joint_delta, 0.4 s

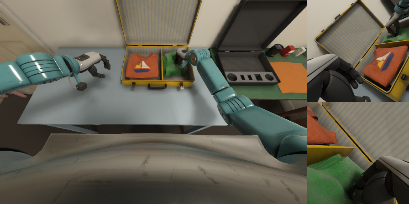R joints 43 14 -29 69 26 -44 3, 660 -153 32, 23 8 -97, 92 31 25, 0, tips 13 42 124, 20 48 125, 4 49 124. L joints 67 76 -76 136 33 -47 56, 451 228 178, 24 -10 -97, -89 38 -26, 28, tips 15 -25 124, 21 -68 125, 4 -69 125. Torso joints 302. Base. Head 1 66. Camera 129 1 553, 41 0 -91, 1 -100 0

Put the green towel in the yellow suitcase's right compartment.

R497499500503488493508500t504512496i499490496m500497499 L500499500500501499500499t500500500i500500500 B500500500
